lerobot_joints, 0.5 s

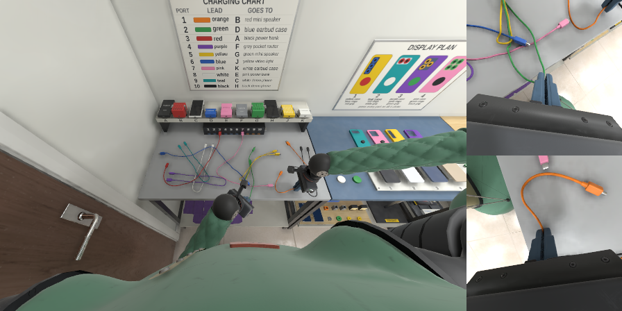R joints 89 77 -137 134 53 -50 -13, 400 -365 824, 2 14 -99, 99 -16 0, 3. L joints -13 11 -46 133 3 -80 -8, 376 -119 840, 34 -48 -81, -82 -58 -1, 2. Torso joints 800. Base. Head -9 54. Camera 128 -18 1549, 57 -9 -81, -16 -99 0
{"right_j1.pos": 88.7, "right_j2.pos": 76.6, "right_j3.pos": -137.3, "right_j4.pos": 134.2, "right_j5.pos": 53.4, "right_j6.pos": -50.1, "right_j7.pos": -12.8, "right_grip.pos": 2, "left_j1.pos": -12.7, "left_j2.pos": 10.7, "left_j3.pos": -45.6, "left_j4.pos": 132.8, "left_j5.pos": 3.1, "left_j6.pos": -80.3, "left_j7.pos": -8.4, "left_grip.pos": 2, "t1.pos": 800.1, "forward.pos": 0.0, "left.pos": 0.0, "turn_left.pos": 0.0, "pan.pos": -9.4, "tilt.pos": 54.3}

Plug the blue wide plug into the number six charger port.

{"right_j1.pos": 87.7, "right_j2.pos": 76.5, "right_j3.pos": -136.8, "right_j4.pos": 134.0, "right_j5.pos": 52.8, "right_j6.pos": -49.9, "right_j7.pos": -12.5, "right_grip.pos": 0, "left_j1.pos": -12.7, "left_j2.pos": 10.6, "left_j3.pos": -45.6, "left_j4.pos": 132.9, "left_j5.pos": 3.1, "left_j6.pos": -80.4, "left_j7.pos": -8.4, "left_grip.pos": 0, "t1.pos": 799.3, "forward.pos": 0.0, "left.pos": 0.0, "turn_left.pos": 0.0, "pan.pos": -9.3, "tilt.pos": 54.3}
